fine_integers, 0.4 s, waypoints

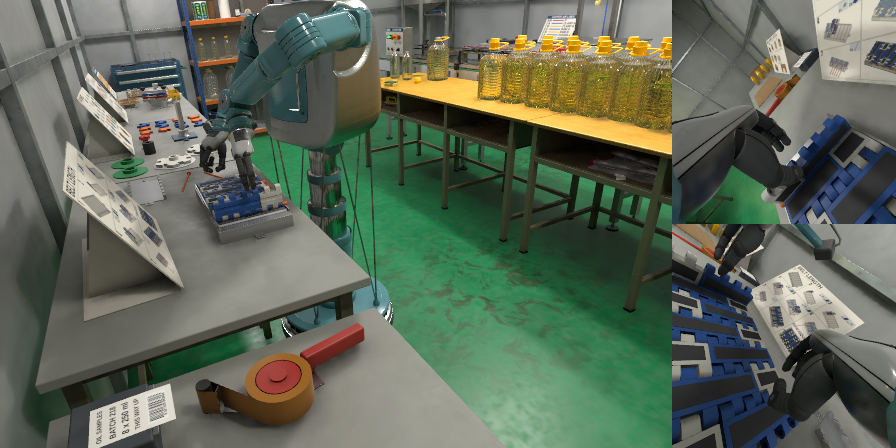R 421 -11 937, 24 10 -97, 90 36 26, 7, tips 18 31 106, 18 63 108, 6 43 74. L 448 232 970, 2 13 -99, -45 -89 -12, 35, tips 15 -22 124, 21 -72 125, 4 -72 125. Base. Camera 1004 1217 1365, -59 -69 -43, -73 68 -8
42086,-1078,93718,16702,24682,3275,659,1796,3138,10619,1826,6271,10797,615,4322,7372,44850,23205,97037,-29331,6982,163,3524,1543,-2155,12429,2078,-7160,12512,428,-7197,12534,0,0,0

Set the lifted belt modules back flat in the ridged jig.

42103,-1148,93765,16724,24662,3237,680,1782,3080,10612,1840,6293,10793,615,4328,7390,44798,23059,98541,-29328,6954,203,3624,1578,-2182,12424,2081,-7152,12515,381,-7231,12542,5,-30,-5
